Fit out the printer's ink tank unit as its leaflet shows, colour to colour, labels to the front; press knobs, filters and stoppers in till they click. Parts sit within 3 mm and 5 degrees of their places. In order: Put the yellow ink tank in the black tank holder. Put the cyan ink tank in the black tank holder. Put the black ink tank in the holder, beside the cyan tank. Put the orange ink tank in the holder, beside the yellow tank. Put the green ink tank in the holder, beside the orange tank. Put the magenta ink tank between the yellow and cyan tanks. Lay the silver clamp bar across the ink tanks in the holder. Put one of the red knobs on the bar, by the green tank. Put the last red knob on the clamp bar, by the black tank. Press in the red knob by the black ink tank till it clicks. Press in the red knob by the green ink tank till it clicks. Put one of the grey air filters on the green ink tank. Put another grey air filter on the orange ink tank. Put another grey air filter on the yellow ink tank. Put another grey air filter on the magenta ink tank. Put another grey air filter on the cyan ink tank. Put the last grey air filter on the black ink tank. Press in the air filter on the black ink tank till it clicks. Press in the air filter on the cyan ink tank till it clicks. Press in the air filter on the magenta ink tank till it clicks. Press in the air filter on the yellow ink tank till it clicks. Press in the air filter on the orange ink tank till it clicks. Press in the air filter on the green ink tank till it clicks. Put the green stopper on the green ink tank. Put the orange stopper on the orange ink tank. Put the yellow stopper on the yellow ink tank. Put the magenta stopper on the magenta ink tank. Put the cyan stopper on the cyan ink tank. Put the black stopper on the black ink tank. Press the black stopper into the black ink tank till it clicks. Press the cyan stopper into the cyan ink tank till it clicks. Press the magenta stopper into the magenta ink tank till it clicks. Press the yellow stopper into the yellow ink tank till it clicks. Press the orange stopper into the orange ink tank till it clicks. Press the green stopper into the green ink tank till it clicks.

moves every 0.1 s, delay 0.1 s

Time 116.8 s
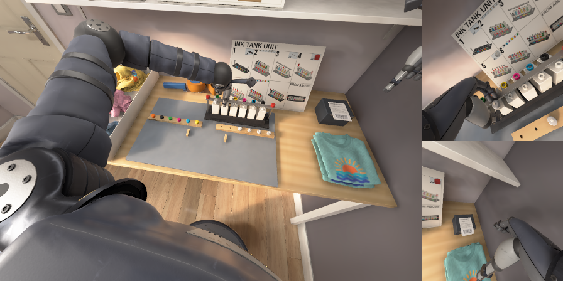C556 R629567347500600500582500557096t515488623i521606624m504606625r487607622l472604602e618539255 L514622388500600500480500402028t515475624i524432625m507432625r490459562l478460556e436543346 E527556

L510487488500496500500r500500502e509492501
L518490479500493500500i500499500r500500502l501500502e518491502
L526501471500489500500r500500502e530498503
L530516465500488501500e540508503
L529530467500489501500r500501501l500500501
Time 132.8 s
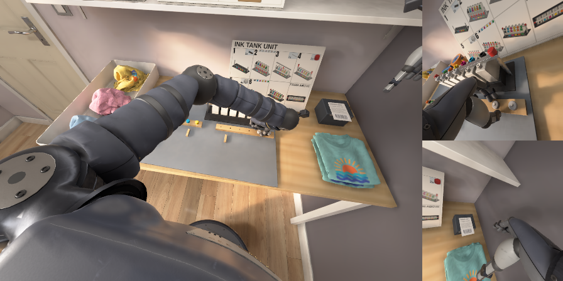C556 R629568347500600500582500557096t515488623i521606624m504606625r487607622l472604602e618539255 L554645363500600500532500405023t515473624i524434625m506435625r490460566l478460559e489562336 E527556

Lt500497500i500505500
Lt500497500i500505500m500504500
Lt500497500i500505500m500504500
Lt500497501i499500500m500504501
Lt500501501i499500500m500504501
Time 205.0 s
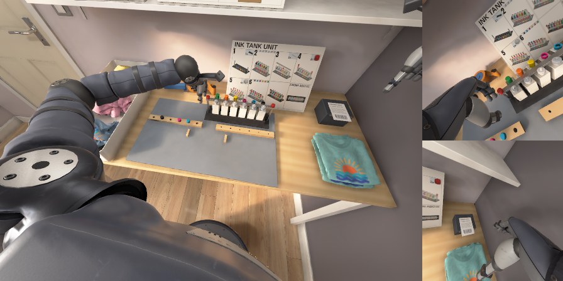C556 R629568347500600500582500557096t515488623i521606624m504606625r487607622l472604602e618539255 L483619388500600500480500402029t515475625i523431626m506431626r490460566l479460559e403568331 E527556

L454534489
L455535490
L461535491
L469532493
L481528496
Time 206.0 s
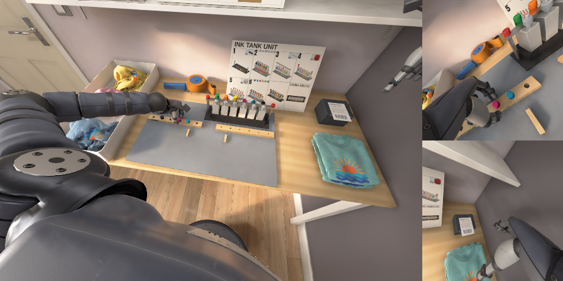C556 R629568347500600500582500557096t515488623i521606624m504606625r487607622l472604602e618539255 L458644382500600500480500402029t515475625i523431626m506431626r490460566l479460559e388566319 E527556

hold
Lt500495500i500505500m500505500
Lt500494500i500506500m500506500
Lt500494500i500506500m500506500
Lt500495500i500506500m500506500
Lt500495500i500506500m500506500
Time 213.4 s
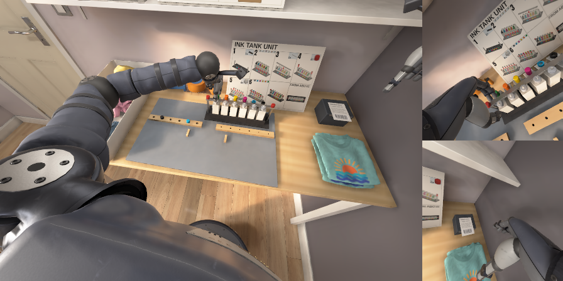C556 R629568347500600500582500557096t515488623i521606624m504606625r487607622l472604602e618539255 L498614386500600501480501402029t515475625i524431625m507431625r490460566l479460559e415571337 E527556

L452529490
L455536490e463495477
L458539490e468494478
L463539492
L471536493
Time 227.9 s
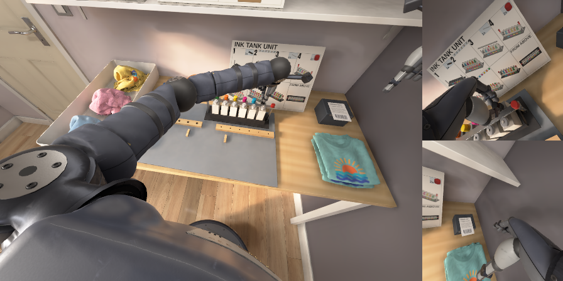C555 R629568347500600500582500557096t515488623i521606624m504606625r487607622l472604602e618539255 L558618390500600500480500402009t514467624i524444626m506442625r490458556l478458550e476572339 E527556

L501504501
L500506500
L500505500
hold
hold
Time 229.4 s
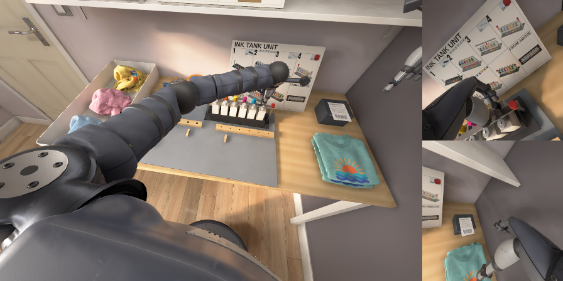C556 R629568347500600500582500557096t515488623i521606624m504606625r487607622l472604602e618539255 L558622390500600500480500402021t514473624i524438626m506436625r490458556l478458551e476573339 E527556

Li500494500r500502507l501502506
Lr500501504l500501503
L500499500r500500504
L500493500r500500502l500500502
L500487500r500500502
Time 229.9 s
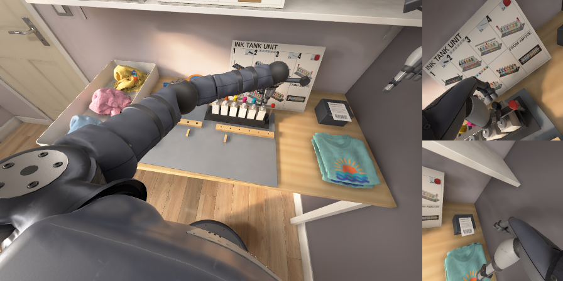C556 R629568347500600500582500557096t515488623i521606624m504606625r487607622l472604602e618539255 L558622390500600500480500402027t515474624i524432626m506432625r490459563l478460556e476573339 E527556

L500484500r500500502
L500485500r500500502l500500502
L500491500r500501501
Ll501500501
hold
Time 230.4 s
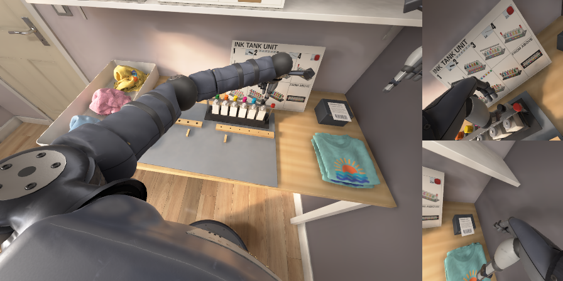C556 R629568347500600500582500557096t515488623i521606624m504606625r487607622l472604602e618539255 L558615390500600500480500402027t515474624i524432626m506432625r490460566l479460559e476571339 E527556

hold
Lt504498500i500496500m501499501l500501501
Lt528485497i501482501m501486504r500501504
Lt547466485i503451492m500460503r498491534l499500516
Lt547449469i502439479m499432488r494450554l493478540
Lt521441457i501450474m498437480r493405533l482436537
Lt497451461i500472479m498456475r494404498l480420511
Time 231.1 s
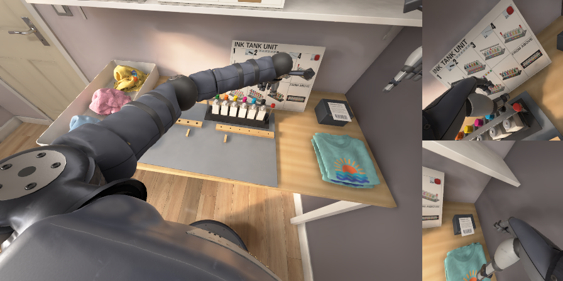C556 R629568347500600500582500557096t515488623i521606624m504606625r487607622l472604602e618539255 L559615390500600500480500402041t561445612i527387620m506392629r488452601l478460578e476571340 E527556

Lt486471477l487442490
Lt492490493i499500501m499494494r499481484l497479487
Lt496506506i494521517m499519513r500503502
Lt494521513i490553528m499572518r502549521l503520511
Lt484535513i492580521m501601485r506591502l511560507
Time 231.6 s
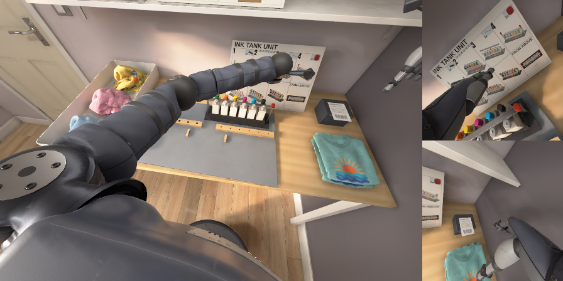C556 R629568347500600500582500557096t515488623i521606624m504606625r487607622l472604602e618539255 L559615390500600500480500402020t558401579i523371611m504361614r482361603l460384591e476571340 E527556

Lt472544503i497567509m503581456r507591463l516574479
Lt470539494i500540498m502537454r505554451l513555460
Lt479526494i501513498r502515467l508520463
Lt491511497i500503499m500501493l503502483
Lt496504498i500504499r500500494l501499494
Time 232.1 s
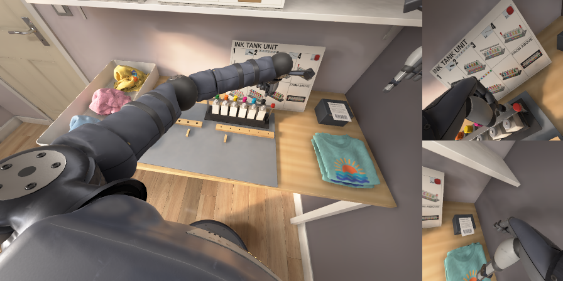C556 R629568347500600500582500557096t515488623i521606624m504606625r487607622l472604602e618539255 L559615390500600500480500402000t525451582i517447626m506456577r490460573l477462566e476571340 E527556

L499500499503500499500i500505499r500499495
L498501496508500496500
L496504494513500493500
L494506492518500490500e473515503
L495506492517500490500
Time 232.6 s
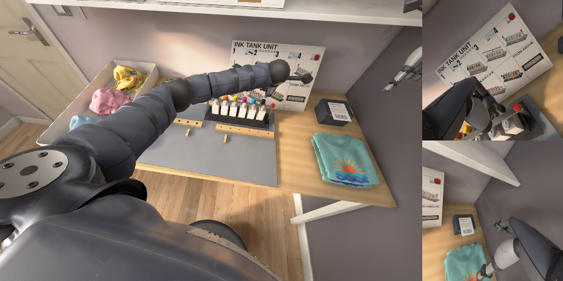C556 R629568347500600500582500557096t515488623i521606624m504606625r487607622l472604602e618539255 L558616389505599511480512403000t521456580i517453624m506456575r490460566l477461560e471574340 E527556

L498506494510500494500
L500506498504500497500
L501506499
L500508500
L499511500
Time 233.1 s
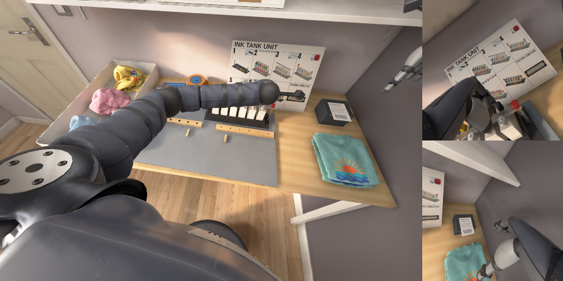C556 R629568347500600500582500557096t515488623i521606624m504606625r487607622l472604602e618539255 L557619388516595528482530406000t521456580i517453624m506456575r490460566l478461560e464579340 E527556

L499512500
L499514500i500498501
L499516500i500498501
hold
L499515502
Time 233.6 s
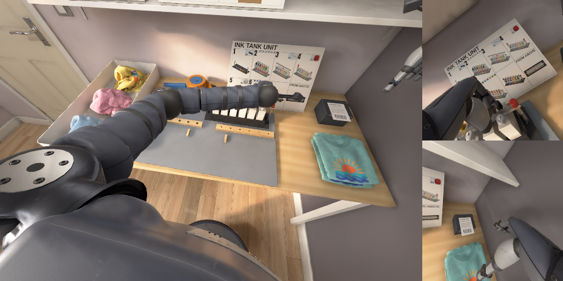C555 R629567348500600501582499557096t515488623i521606624m504606625r487607622l472604602e618539256 L558620388517594529482532407000t521456580i517452625m506456575r490460566l478461560e465580341 E527556

hold
hold
hold
L499508502i499499500
L496501502
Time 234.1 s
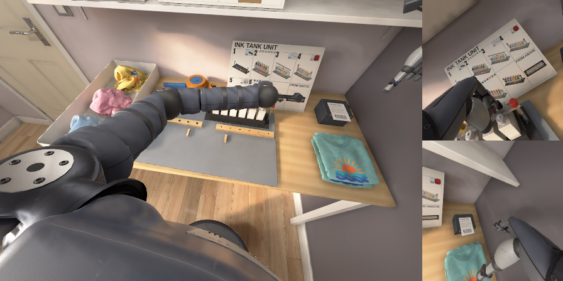C555 R629567348500600501582499557096t515488623i521606624m504606625r487607622l472604602e618539255 L557620388517594529482532407000t521456580i517452625m506456575r490460566l478461560e465580341 E527556

L485494505
L474489506i499498501e475492507
L474491505
L481499503i500499500
L491506501
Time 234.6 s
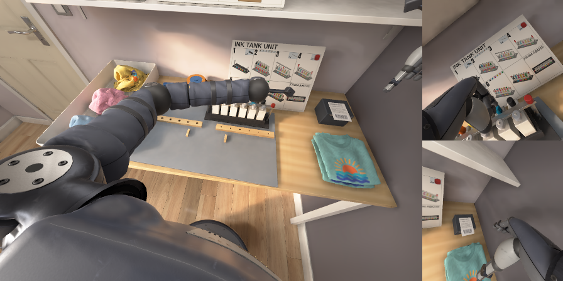C555 R629567348500600500582500557096t515488623i521606624m504606625r487607622l472604602e618539255 L548617390516595528482530406000t521456580i517451625m506456575r490460566l478461560e456578342 E527556

L498508501
L501509500i500501500
L500511500i500502500
L499513499i500501500
L500516500i500499500
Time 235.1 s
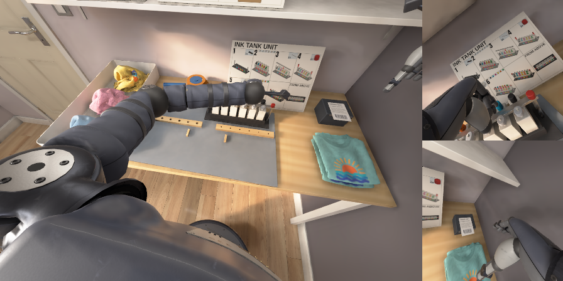C555 R629567348500600500582499557096t515488623i521606624m504606625r487607622l472604602e618539255 L547620391516594529482531407000t521456580i517453624m506456575r490460566l478461560e454580342 E527556

hold
hold
Li500499500
hold
L499513500
L499508500
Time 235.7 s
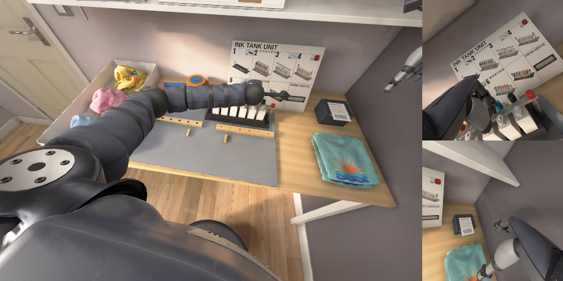C555 R629567348500600500582499557096t515488623i521606624m504606625r487607622l472604602e618539255 L547620391517594529483532407000t521456580i517454624m506456575r490460566l478461560e454580342 E527556

L496501501
L485494503
L474489505e476490504
L474491505
L481499503i500499500
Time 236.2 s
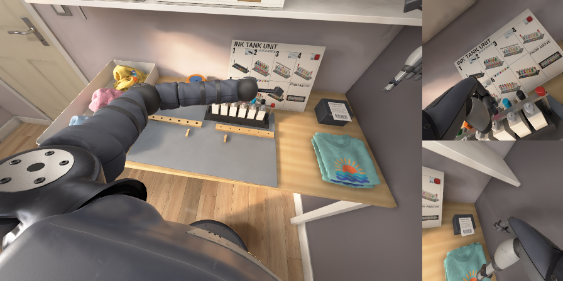C556 R629568347500600500582500557096t515488623i521606624m504606625r487607622l472604602e618539254 L539617391516595528482530406000t521456580i518454624m506456575r490460566l478461560e448578342 E527556

L491506501
L498507501
L501510500i500499500
L500512500
L499512499i500499500
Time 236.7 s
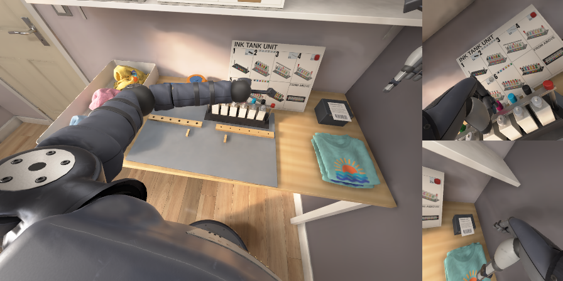C555 R629568348500600500582500557096t515488623i521606624m504606625r487607622l472604602e618539255 L536620392516595528482531406000t521456580i518455624m506456575r490460566l478461560e444579342 E527556

L500515500
L500515501
Li499497501
Li499496501
hold
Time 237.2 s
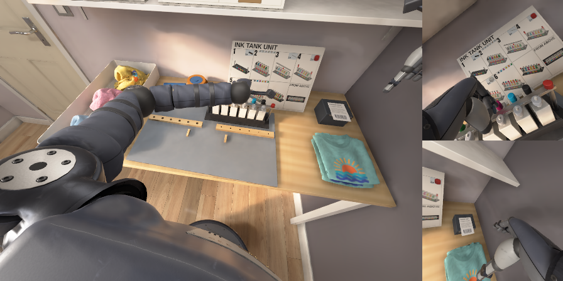C555 R629568348500600501582499557096t515488623i521606624m504606625r487607622l472604602e618539255 L537620393517594529483532407000t521456580i518454624m506456575r490460566l478461560e444580342 E527556

Li499498501
L499508501
L496501502i499497501
L485494505i499497501
L474489506e476489501
L473492505i500499500
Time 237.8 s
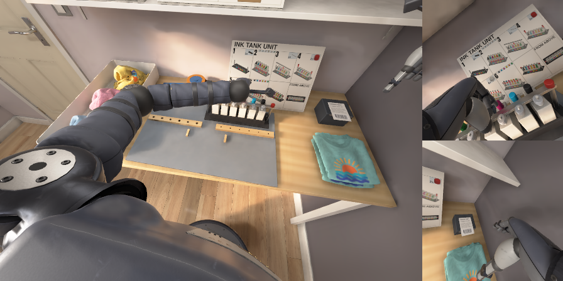C556 R629568347500600500582500557096t515488623i521606624m504606625r487607622l472604602e617538254 L532618393515595528482530406000t521456580i517451625m506456575r490460566l478461560e438577341 E527556

L480499502i500502499
L491505501
L498507501i500502500
L500510501i500502500
L500512500
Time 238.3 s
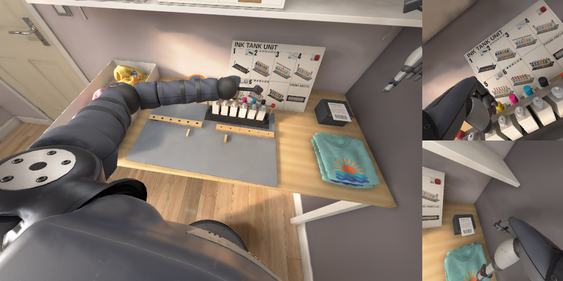C556 R629568347500600500582500557096t515488623i521606624m504606625r487607622l472604602e618539255 L525619394516595528482530406000t521456580i517452624m506456575r490460566l478461560e433577341 E527556

L499513499i500499500
L499515499
L500516500i500498501
L500515501i500499500
hold
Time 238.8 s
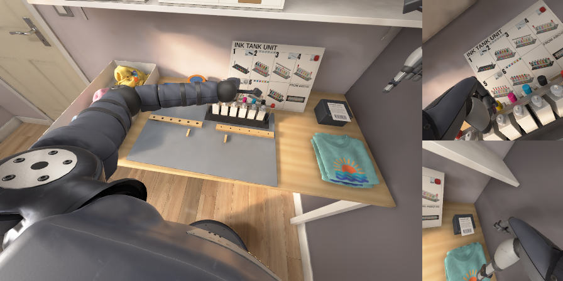C555 R629568348500600501582499557096t515488623i521606624m504606625r487607622l472604602e618539256 L526620395517594529483532407000t521456580i517453624m506456575r490460566l478461560e434579342 E527556

Li499497501
L499513500i500499501
L498508500i500498501
L496501502i500499500
L485495504
